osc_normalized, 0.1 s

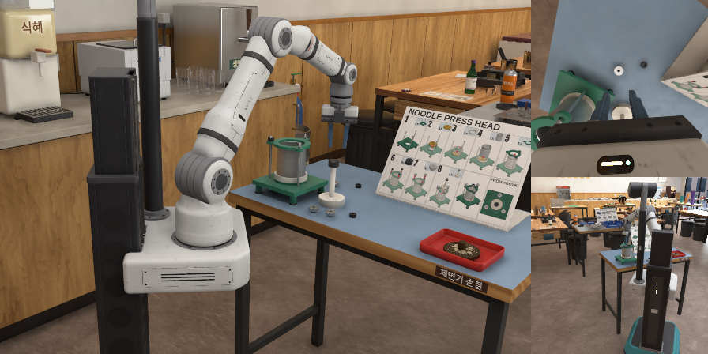R 485 407 151, -1 0 -100, 97 -26 -1, 34. Base. Camera 49 -1415 656, 11 94 -32, 99 -11 3

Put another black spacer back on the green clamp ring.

[0.097, 0.009, -0.113, 0.002, 0.001, 0.065, 0.39, 0.000, 0.000, 0.000]
